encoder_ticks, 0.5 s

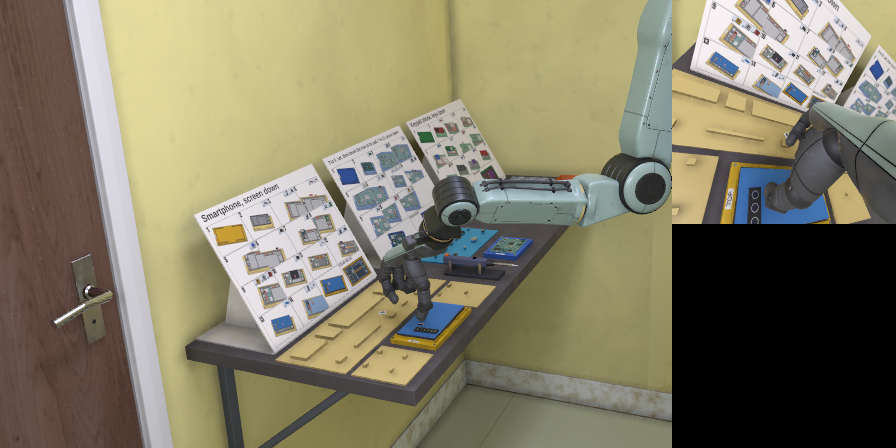R joints -42 6 92 -33 -82 67, 518 257 48, 1 2 -100, 91 -41 0, 40, tips 20 13 146, 21 92 135, 7 53 90, -13 48 79. Torso joints 770. Base. Camera -142 1501 649, 52 -80 -29, -85 -52 -9
1569,2118,3097,1667,1117,2809,40,20,13,146,21,92,135,7,53,90,-13,48,79,770,0,0,2048

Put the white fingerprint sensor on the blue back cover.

1600,2215,2959,1626,1030,2985,15,23,31,128,23,76,131,7,53,90,-13,48,79,770,0,0,2048
